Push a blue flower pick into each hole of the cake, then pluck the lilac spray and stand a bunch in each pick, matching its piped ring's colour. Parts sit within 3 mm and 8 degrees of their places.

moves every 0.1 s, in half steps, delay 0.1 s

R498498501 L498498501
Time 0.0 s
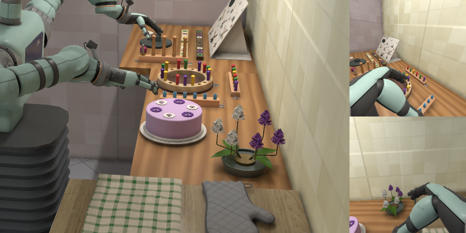C524 R483645612538564567591488460081t513490603i518589604m503590605e394623538 L489649749569565468461497408081t513510603i518411604m503411605e405610799

hold
R497496499 Li501500500
Lm501500500
Li502500500m502500500
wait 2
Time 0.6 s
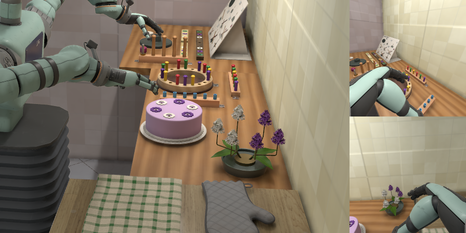C524 R483645612538564567591488460081t513490603i518589604m503590605e394623538 L489649749569565468461497408081t513510603i519411604m504411605e405610799

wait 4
L497500497494500502500
L495506491487500505500
L493512486479502505500
L493516479469502508500
L490518472458500512500
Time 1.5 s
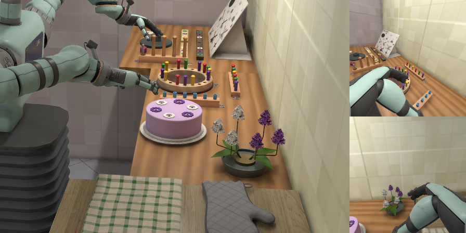C524 R483645612538564567591488460081t513490603i518589604m503590605e394623538 L488650747567564462460487409081t513510603i520411604m505411605e404611799

L487518462448500514500
L484516453438498517500
L484510446427496521500
L483498438415492523500e492522513
L484484434403488527500
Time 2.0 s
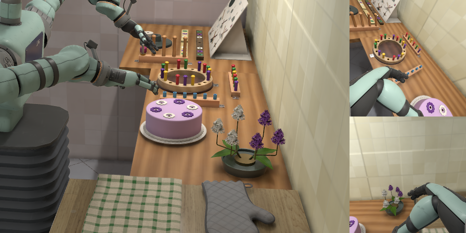C524 R483645612538564567591488460081t513490603i518589604m503590605e394623538 L485655735560545434468438429081t513510603i520411604m505411605e402613801

L487466432394484530500
L492450439385478535500
L501432449378474540500e501530508
L514418466371472542500
L525410487366470546500
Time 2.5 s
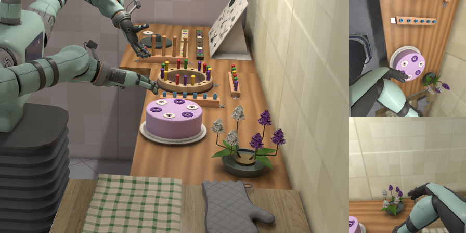C524 R483645612538564567591488460081t513490603i518589604m503590605e394623538 L484643718570488429500401517081t513510603i520411604m505411605e401620803

L538412512364468553500
L549424538363466556500
L556444559363462557500e515536506
L561470574368462558500e523540500
L562498582372460559500e525536500
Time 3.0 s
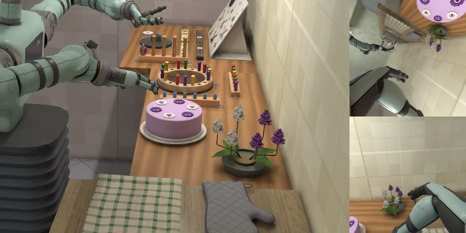C524 R483645612538564567591488460081t513490603i518589604m503590605e394623538 L497622725597476491508493599081t513510603i520411604m505411605e404628804

L556528584378456557500e528528497
L546556577389454557500e530524496
L533574565401454555500e533526493
L520586552413452553500e535522492
L505592539425454553500e533514491
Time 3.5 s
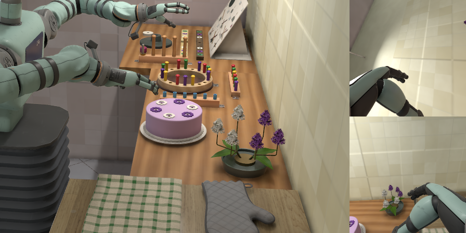C524 R483645612538564567591488460081t513490603i518589604m503590605e394623538 L511634747588541523452575547081t513510603i520411604m505411605e412636804

L492590526438456549500e534512488
L481584517450458547500e532512489
L475576508462462543500e532510489
L472562503472468537500e526506491
L471552502479472532500e523506492
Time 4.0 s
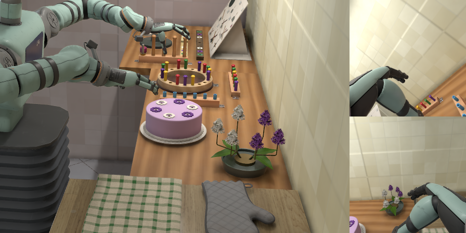C524 R483645612538564567591488460081t513490603i518589604m503590605e394623538 L509658754554583517418556485081t513510603i520411604m505411605e420639801

L472540499484476529500e521504493
L476528498491482522500e517502494
L482520498495488516500
L487512498498492511500
L492504501498496507500
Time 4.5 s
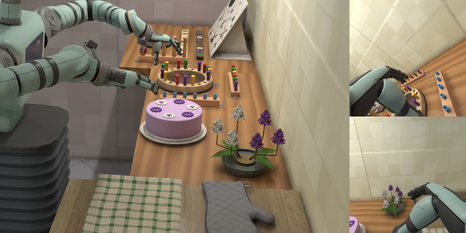C524 R483645612538564567591488460081t513490603i518589604m503590605e394623538 L501672754526596512414529459081t513510603i520411604m505411605e425640799

hold
L498496501
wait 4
L496496499
L496494499
hold
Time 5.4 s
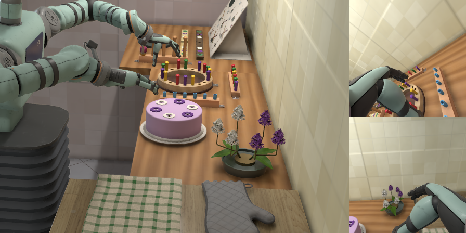C524 R483645612538564567591488460081t513490603i518589604m503590605e394623538 L500672754523597512414526457081t513510603i520411604m505411605e425640799

hold
hold
L498510501t500496501i500507501m500504500
L498524501t500491501i500513501m500510500
L498534501t500489501i500514501m500512500
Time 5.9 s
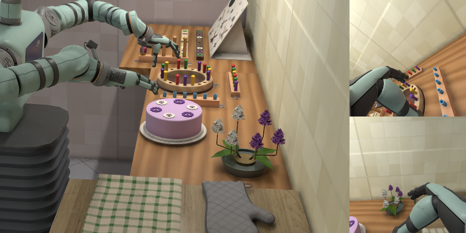C524 R483645612538564567591488460081t513490603i518589604m503590605e394623538 L500674754523597512414526457081t513508604i520415605m505413605e425640799

L498540501t500487500i500511500m500512500
L497548499t500489500i500511500m500512500
L497556499t500488500i500511500m500512500
L498558501t500487500i500511500m500512500
L498556501t500488500m500512500
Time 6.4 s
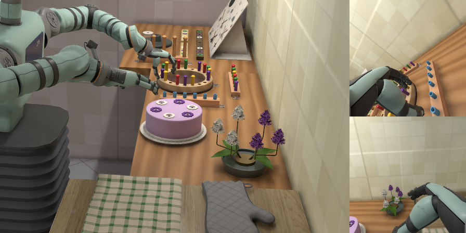C524 R483645612538564567591488460081t513490603i518589604m503590605e394623538 L500688754523597512414526457045t513491605i520434606m505431605e425648799

L496550501t500490500i500506500m500505500
L496544501t500497500i500504500m500505500
L498536501t500497500m500503500
L497530499t500495499i500504499m500505499
L497520499t500499500i500501500m500501500
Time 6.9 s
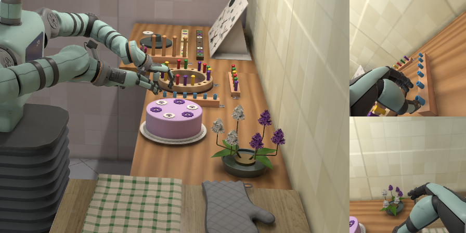C524 R483645612538564567591488460081t513490603i518589604m503590605e394623538 L500700754523597512413525457027t513481605i520442606m505441605e423656797

L498514501
Lt500501500i500499500m500499500
hold
hold
L498500501t500495500i500505500m500506500
Lt500490500i500504500m500510500
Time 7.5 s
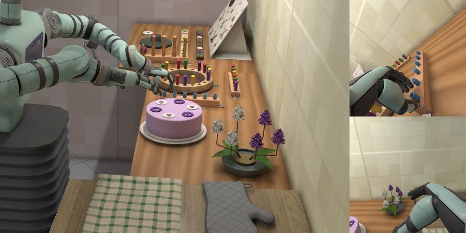C524 R483645612538564567591488460081t513490603i518589604m503590605e394623538 L500704754523597512414526457024t513479604i520443605m505442605e423658797

L498500501t500496500i500505500m500505500
L498500501t500496500i500505500m500505500
Lt500497500i500505500
L497498499t500499500i500501500m500501500
Lt500494498i500502499m500503499
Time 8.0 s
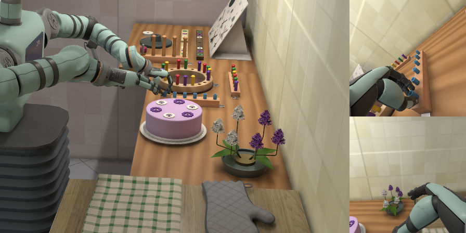C524 R483645612538564567591488460081t513490603i518589604m503590605e394623538 L500705754523597512414526457011t513473604i520449605m505450605e423658797

Lt501489496i499504498m500505497
L500496500
L500492500t501490497i499505499m500505498
L498478501e503484503
L498462501e504474505
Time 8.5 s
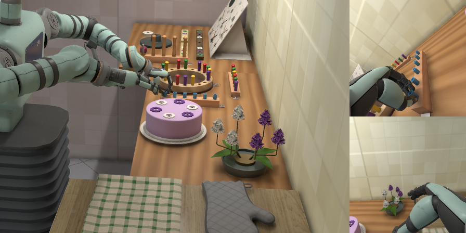C524 R483645612538564567591488460081t513490603i518589604m503590605e394623538 L500704754523597512413525457006t513470604i520451605m506452604e423658797

L498446494500502500500i499505498m499505498
L500432483500506500500t500490497
L500432456500510500500
L499440430500512500500t500489496i499505498m500506498
L502456413501512502500
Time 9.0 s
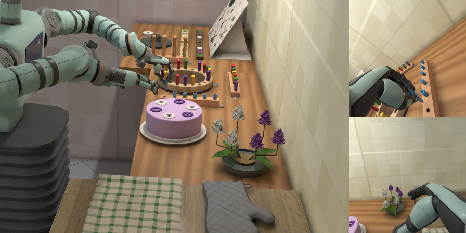C524 R483645612538564567591488460081t513490603i518589604m503590605e394623538 L500690749523597511412526461005t513469604i520451605m505452605e426652797

L503470404501512502500
L504480401501512502500
L502484400500512500500
L500486401500512500500e566516429
L500488401500512500500e561510426
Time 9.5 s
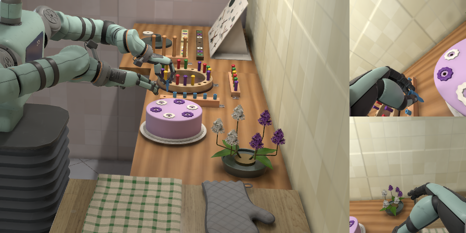C524 R483645612538564567591488460081t513490603i518589604m503590605e394623538 L501683726523597509408525470005t513469604i520452605m505453605e445659782

L502488400501512502500
L502486400499512503500
L502488402498512501500
L501488404500512500500
L500492413500512500500
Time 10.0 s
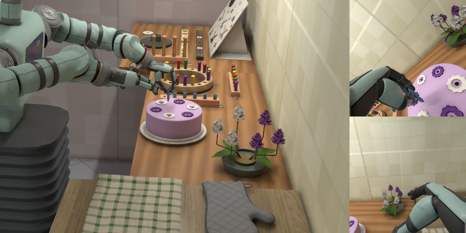C524 R483645612538564567591488460081t513490603i518589604m503590605e394623538 L503680695523597507405524481005t513469604i520452605m505453605e460661760

L499498429498510501500
L498508452498506501500
L498516475500504500500
L499512492
hold
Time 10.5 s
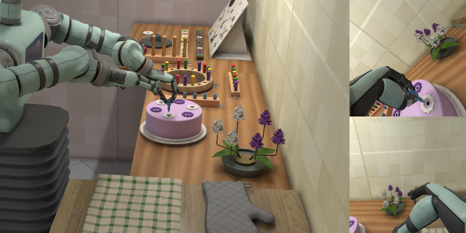C524 R483646612538564567591488460081t513490603i518589604m503590605e394623538 L503681678522597506403523488005t513469604i520452605m505453605e464662746

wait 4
L497496503
hold
hold
L496504506498500494500
L494512506498500488500t500488496m499506497
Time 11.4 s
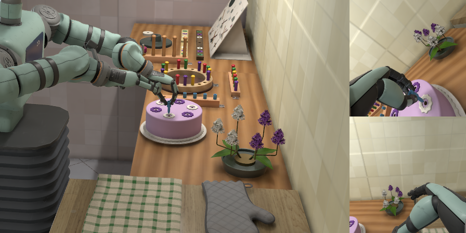C524 R483645612538564567591488460081t513490603i518589604m503590605e394623538 L503682678523597506403523489005t513469604i520452605m505453605e464662746

L495516504501502489500
L494518502502502493500
L494522502504500492500
L496524499505500490500
L496522499507500489500
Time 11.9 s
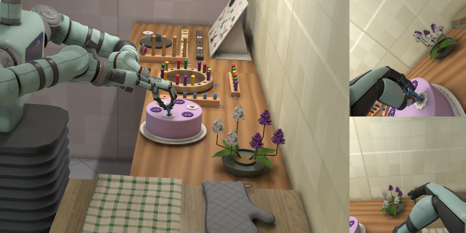C524 R483645612538564567591488460081t513490603i518589604m503590605e394623538 L503686678530595506405531490004t513469604i520452605m504453605e462666747

L496518501507500489500
L497512503504500492500
L499506503t499489496i499508498m500508497
Li499509497m500508496
Lm500509496
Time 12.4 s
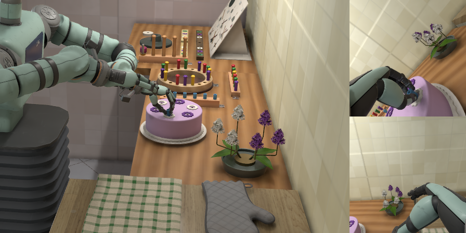C524 R483645612538564567591488460081t513490603i518589604m503590605e394623538 L502690678539592510408539492004t513467603i520450605m504452605e461668746

Lt499490497i498507498m500508496
L496502501503500497500t499491497
L494504500506500492500i498506498
L494504500504500492500t499493497m501506497
Lt499495498
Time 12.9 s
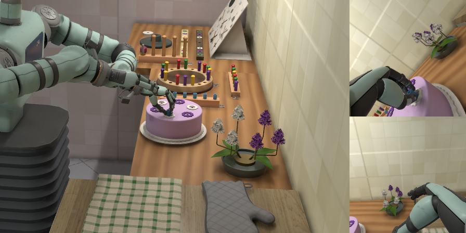C524 R483645612538564567591488460081t513490603i518589604m503590605e394623538 L502691678541590512410542492003t513467603i520450606m504451605e461669746

hold
Lt499494498m500509496
Lt499493498i498509497m499510496
L496502499
L494504500
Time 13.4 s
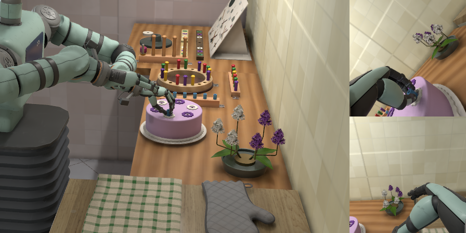C524 R483645612538564567591488460081t513490603i518589604m503590605e394623538 L502691678543589513410544492004t512467603i520450606m505451606e461669745

hold
Lt500495498m501508496
Li499508497
Lt501496499
R498498501 L497502499t500497499i499505498m500506497
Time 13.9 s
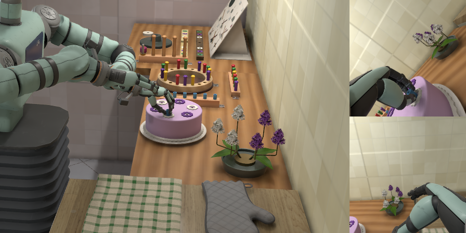C524 R483645612538564567591488460081t513490603i518589604m503590605e394623538 L502691678543589513411544492004t512467603i520450605m505450606e461669745

L497500497t500499500i499501500m500502499
L497496497t501500500i499499500m499500500
L495496498t501501500i500498500m499499500
L495496498t501502500i500498500m500499500
L495492498t501503500i500498500m500499499
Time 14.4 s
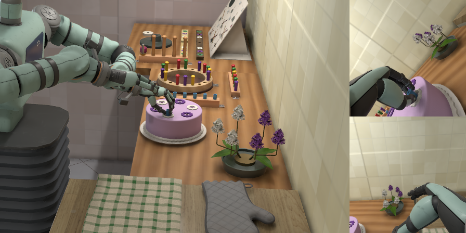C524 R483646612538564567591488460081t513490603i518589604m503590605e394623538 L502691678542590513410544493007t511467603i520448606m504447607e461670745

L496490499t501507501i500496500m500496499e503492497
Lt501507501m501497498
Lt501506501
Lm501500499
hold
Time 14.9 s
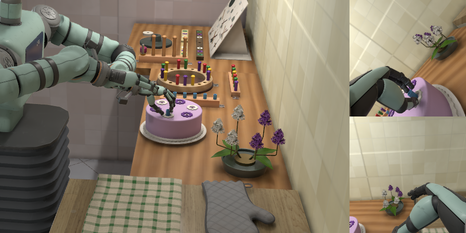C524 R483646612538564567591488460081t513490603i518589604m503590605e394623538 L501690677542590513410544493018t512474604i520444606m505443605e461669745

L499494503t500502500m501501500
L499478503498500507500m500502500
L503462503494500515500m500501500
L518460509489500523500
L531472510487498530500
L529496509488498532500
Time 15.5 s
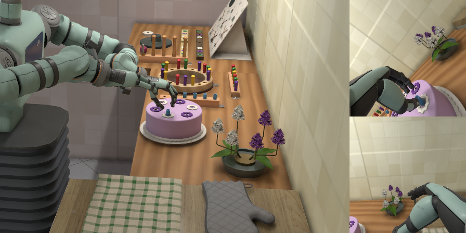C524 R483646612538564567591488460081t513490603i518589604m503590605e394623538 L503684678533594509406533491020t512477604i520444606m505444605e462666745

L522516509488500527500
L511518507493500515500
L499512504
L492506501
L487504500
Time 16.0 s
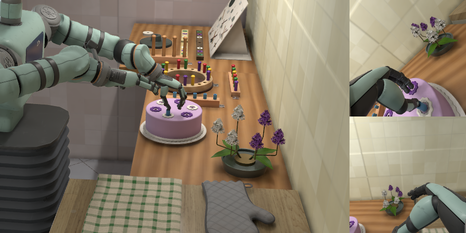C524 R483646612538564567591488460081t513490603i518589604m503590605e394623538 L508686679514599501402514488020t512477604i520444606m505444605e463665747

hold
Lt500503501
Lt500504502
Lt500505502
hold
L499498504t501506501
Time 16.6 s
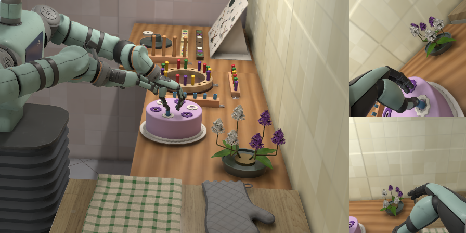C524 R483646612538564567591488460081t513490603i518589604m503590605e394623538 L506687679514599501402514488017t512474604i520444606m505444605e462665747

L502496506t501507501
L503492503
L501488502t500505501
Lt499501500
Lt499498500
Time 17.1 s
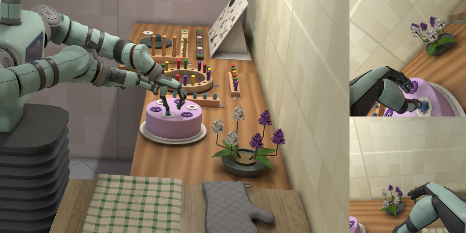C524 R483646612538564567591488460081t513490603i518589604m503590605e394623538 L507687679514599501402514488023t513480605i520444606m505444605e463665747

Lt500497499
Lt500497499
L499494503t500500499i500498499m500498500
L498478505t500501500i500498500e505484502
L498464513500498500500
L498470543499494498500
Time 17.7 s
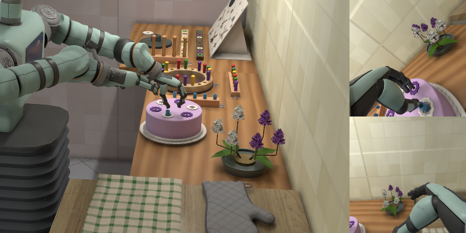C524 R483646612538564567591488460081t513490603i518589604m503590605e394623538 L507684680514599502402514488023t513478604i520443605m506443605e463663747

L499486577501490496500
L500504597501488496500
L500518606501486496500
L502522609502486495500
L501524608502486495500
